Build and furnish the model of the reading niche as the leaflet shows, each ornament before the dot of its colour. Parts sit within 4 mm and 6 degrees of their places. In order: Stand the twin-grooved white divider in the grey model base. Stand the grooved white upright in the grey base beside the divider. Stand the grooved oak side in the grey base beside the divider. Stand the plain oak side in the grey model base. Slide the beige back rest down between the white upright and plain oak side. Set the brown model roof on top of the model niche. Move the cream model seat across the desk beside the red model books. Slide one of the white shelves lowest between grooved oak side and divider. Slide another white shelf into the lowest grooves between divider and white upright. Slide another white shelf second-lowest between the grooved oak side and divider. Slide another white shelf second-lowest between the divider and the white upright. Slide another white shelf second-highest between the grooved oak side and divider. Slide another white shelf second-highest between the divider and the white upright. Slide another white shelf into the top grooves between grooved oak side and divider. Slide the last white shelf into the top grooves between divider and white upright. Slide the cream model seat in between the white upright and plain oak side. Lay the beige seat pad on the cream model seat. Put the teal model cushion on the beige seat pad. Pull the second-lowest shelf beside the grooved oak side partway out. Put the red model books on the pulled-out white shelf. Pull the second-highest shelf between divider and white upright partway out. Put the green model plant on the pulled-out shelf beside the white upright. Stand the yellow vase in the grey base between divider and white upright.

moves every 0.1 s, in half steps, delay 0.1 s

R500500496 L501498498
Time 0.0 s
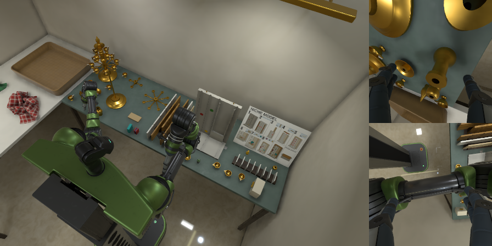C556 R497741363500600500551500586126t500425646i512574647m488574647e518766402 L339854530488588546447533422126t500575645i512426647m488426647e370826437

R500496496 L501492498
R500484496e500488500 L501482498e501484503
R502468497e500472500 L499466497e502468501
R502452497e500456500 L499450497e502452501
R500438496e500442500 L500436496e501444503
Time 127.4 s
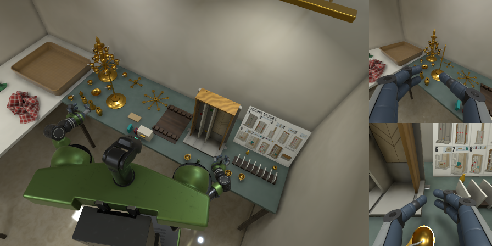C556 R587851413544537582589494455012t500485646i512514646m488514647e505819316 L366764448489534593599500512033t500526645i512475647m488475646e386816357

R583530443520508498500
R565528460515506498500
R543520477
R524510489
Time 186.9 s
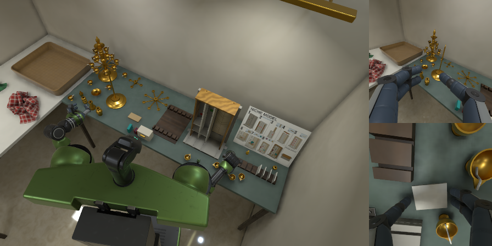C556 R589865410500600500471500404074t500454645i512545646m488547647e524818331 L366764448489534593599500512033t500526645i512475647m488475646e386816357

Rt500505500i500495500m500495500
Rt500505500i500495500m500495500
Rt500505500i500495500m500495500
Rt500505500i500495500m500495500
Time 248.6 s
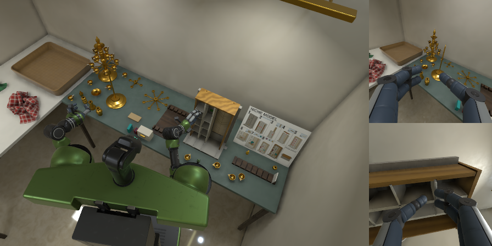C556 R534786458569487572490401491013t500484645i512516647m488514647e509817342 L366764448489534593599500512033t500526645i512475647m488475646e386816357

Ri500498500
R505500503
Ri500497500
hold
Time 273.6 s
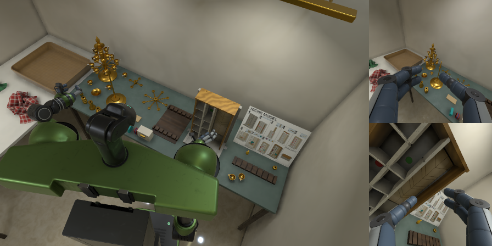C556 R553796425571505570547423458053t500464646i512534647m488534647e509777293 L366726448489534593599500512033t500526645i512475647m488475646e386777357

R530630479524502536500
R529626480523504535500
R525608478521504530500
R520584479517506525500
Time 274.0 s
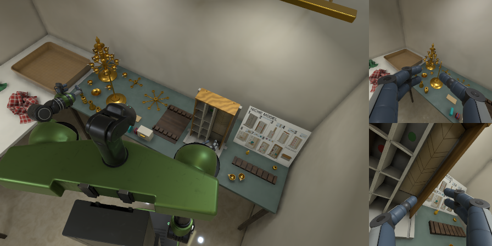C556 R557817422570510570561440448053t500464646i512534647m488534647e506777294 L366726448489535593599500512033t500526645i512475647m488475646e386777357

R515568479516506520500
R512560481513506517500
R511558479513506517500
R509554478513506517500
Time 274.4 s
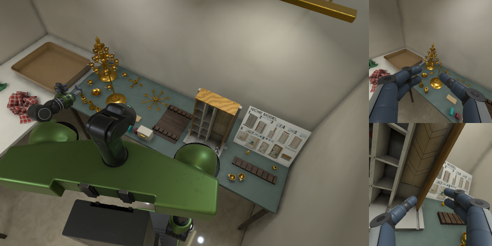C556 R560828419571512569565451442053t500464646i512534647m488534647e505778296 L366726448489534593599500512033t500526645i512475647m488475646e386777357

R509550475513506517500
R507548474513506517500
R506550471514506518500
R507554467516508520500
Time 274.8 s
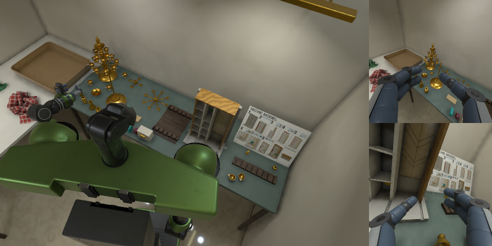C556 R561837415572515568567462437053t500464646i512534647m488534647e504778298 L366726448489534593599500512033t500526645i512475647m488475646e386777357

R506562452520512524500
R505570439524518529500
R506576423528522534500
R507576413529524537500
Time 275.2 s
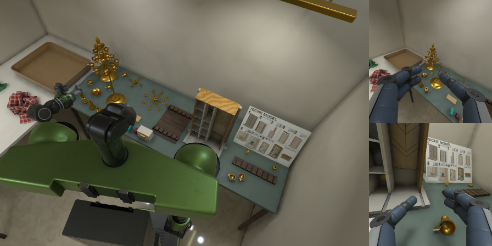C556 R561848407575518564566481428053t500464646i512534647m488534647e503779299 L366726448489535593599500512033t500526645i512475647m488475646e386777357

R509568418526522533500
R508558434521520527500
R508540460514514518500
R508524479
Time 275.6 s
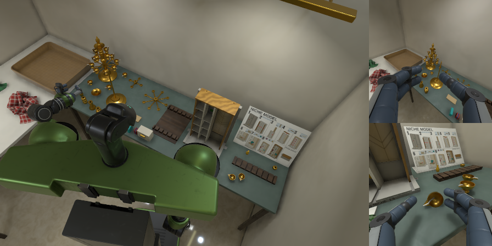C556 R563859395578523558559501419053t500464646i512534647m488534647e503779302 L366726448489534593599500512033t500526645i512475647m488475646e386777357

R507512493
hold
hold
hold
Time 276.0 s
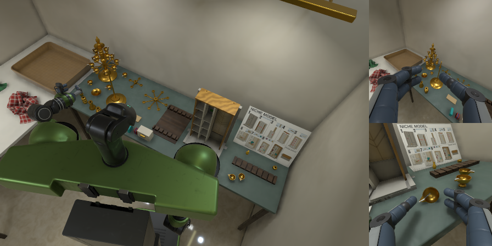C556 R563860395579524557558503419053t500464646i512534647m488534647e503779303 L366726448489534593599500512033t500526645i512475647m488475646e386777357

R499500497
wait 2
R501500498
R506502501
R514504508
R524506515
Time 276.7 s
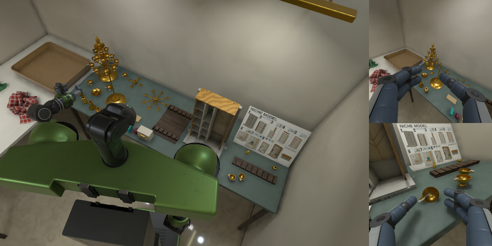C556 R564861395578524557558503419053t500464646i512534647m488534647e503779303 L366726448489534593599500512033t500526645i512475647m488475646e386777357

R531508519502500501500
R531510519
R525508516
R519506512
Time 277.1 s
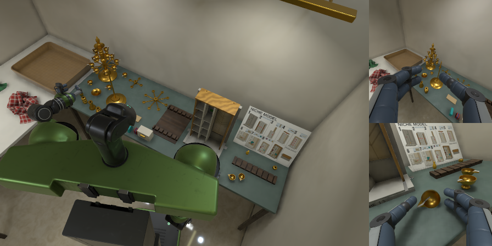C556 R568862398578524557558504419053t500464646i512534647m488534647e505780308 L366726448489534593599500512033t500526645i512475647m488475646e386777357

R514504508
hold
R506500501
R504500500
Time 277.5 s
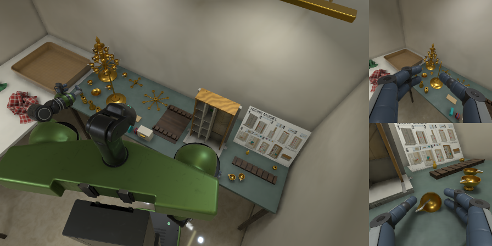C556 R570863400578524557558504419053t500464646i512534647m488534647e507781311 L366726448489534593599500512033t500526645i512475647m488475646e386777357

hold
hold
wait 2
Rt500505500i500495500m500495500
hold
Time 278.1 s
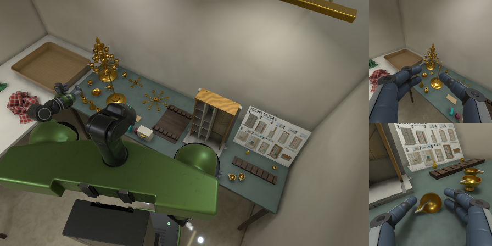C556 R571863400578524557558504419053t500464646i512534647m488534647e508781312 L366726448489534593599500512033t500526645i512475647m488475646e386777357

Rt500505500i500495500m500495500
Rt500505500i500495500m500495500
Rt500505500i500495500m500495500
Rt500505500i500495500m500495500
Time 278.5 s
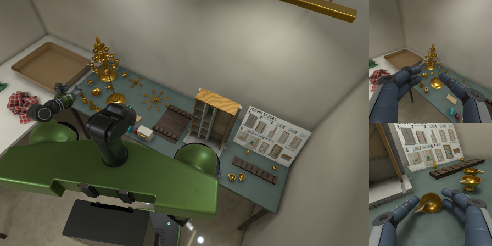C556 R571863400578524557558504419041t500471646i512528647m488529647e508781312 L366726448489534593599500512033t500526645i512475647m488475646e386777357

Rt500505500i500495500m500495500
Rt500501500i500495500m500499500
Ri500495500
Ri500495500
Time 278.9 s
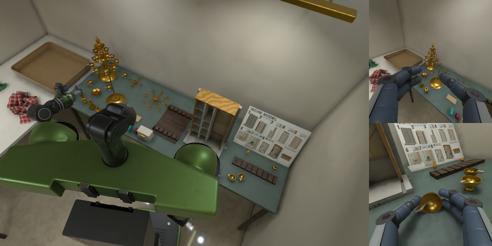C556 R571863400578524557558504419034t500473646i512523647m488526647e507781312 L366726448489534593599500512033t500526645i512475647m488475646e386777357

Ri500495500
Ri500495500
Rt500502500i500499500
Rt500506499i500498499m500496499
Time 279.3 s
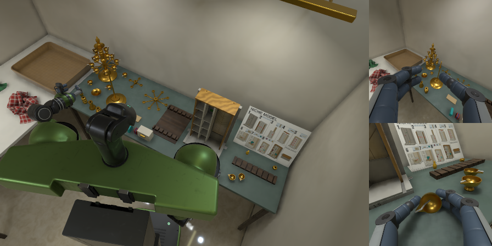C556 R571863400578524557558504419033t500473646i512519647m488526647e508781312 L366726448489534593599500512033t500526645i512475647m488475646e386777357

Rt500508498i500496498m500494499
hold
R501492498i500495498
R499480497m500494498
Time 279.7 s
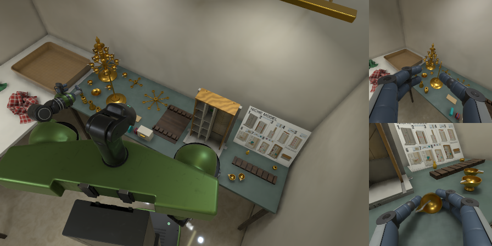C556 R571863400578524557558504419030t500475645i512518646m488525647e508781312 L366726448489534593599500512033t500526645i512475647m488475646e386777357

R501468498498498503500
R503462499493496507500m500494499
R508464503488492511500t500503499i500498500m500496499
R511476505483490515500
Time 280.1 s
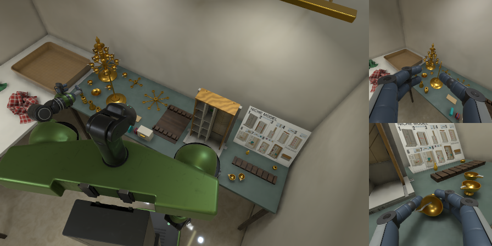C556 R571858400577527558559504420027t500477645i512516646m488524646e504780308 L366726448489534593599500512033t500526645i512475647m488475646e386777357

R516486505478488519500
R516494505475488525500t500504499m500495499
R518496504472488525500
R518498504470488529500
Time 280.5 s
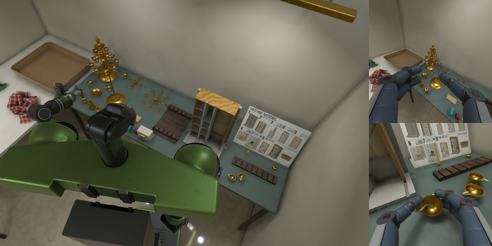C556 R573856402568545559565501424027t500476645i512516646m488524647e500779306 L366726448489534593599500512033t500526645i512475647m488475646e386777357

R517498506466486531500
R517496506462484535500
R520496506458484537500
R520496506454484540500t500505499
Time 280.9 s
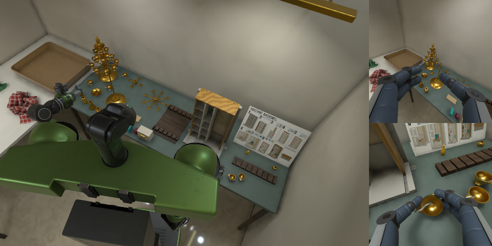C556 R575856404552567553572499431027t500476645i512516646m488524647e502780310 L366726448489534593599500512033t500526645i512475647m488475646e386777357

R520498506451484540500i500497499m500494498
R519500507451484540500
R519500507451484540500
R521496508452484539500t500505499
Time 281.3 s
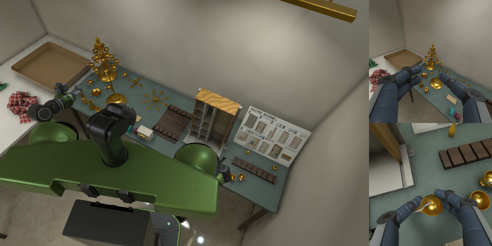C556 R578856405534586539578498437026t500477645i512516646m488524646e509781317 L366726448489534593599500512033t500526645i512475647m488475646e386777357

R518492509452486539500
R518490509456486536500
R515494510462488531500
R510504506472490522500
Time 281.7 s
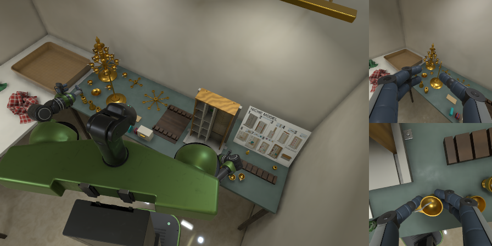C556 R580856406512598516583499444026t500477645i512516646m488524646e524780330 L366726448489534593599500512033t500526645i512475647m488475646e386777357

R505512503483494513500
R503514499491498506500t500503499i500499500m500495499
R501510498
hold
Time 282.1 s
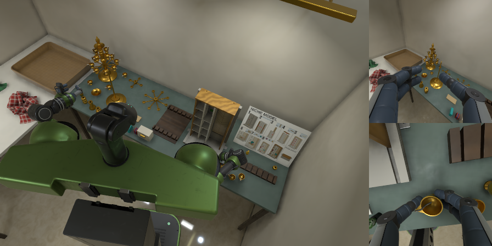C556 R581858407504600506585500447026t500476645i512516646m488524646e533778338 L367726448489534593599500512033t500526645i512475647m488475646e386777357

R498504499
hold
hold
hold
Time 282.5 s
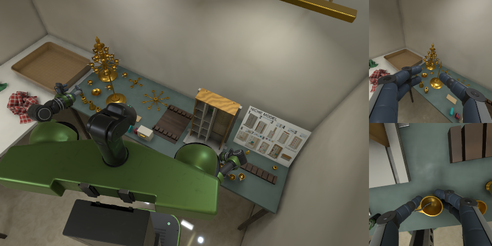C556 R581859407504600506585500447027t500476645i512516646m488524646e533777338 L366726448489534593599500512033t500526645i512475647m488475646e386777357

hold
R499498497
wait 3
R498498499
hold
hold
R499500497502496504500
R501502498505494508500
R501506498505490510500
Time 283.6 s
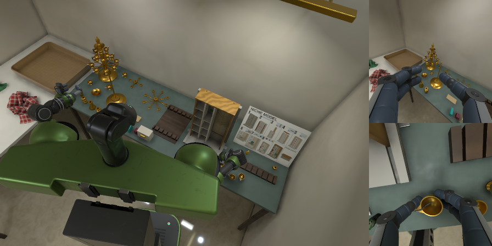C556 R581859407503600507585501448027t500476645i512516646m488524646e534777338 L366726448489534593599500512033t500526645i512475647m488475646e386777357

R501508498504490512500
R502508501504488512500
R502508501504490512500
R502508501504490512500
